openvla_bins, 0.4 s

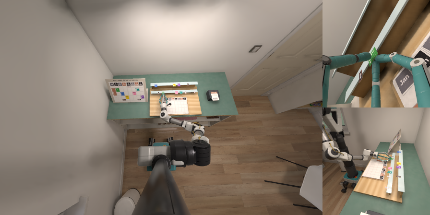R 22 -152 1279, -3 -83 56, 1 56 83, 7, tips 0 -18 198, 6 2 198, -5 2 198. Base. Camera 1194, 0 -38 -93

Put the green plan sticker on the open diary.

128 128 128 128 128 128 1 128 131 129 128 128 128 128 128 128 128 128 128
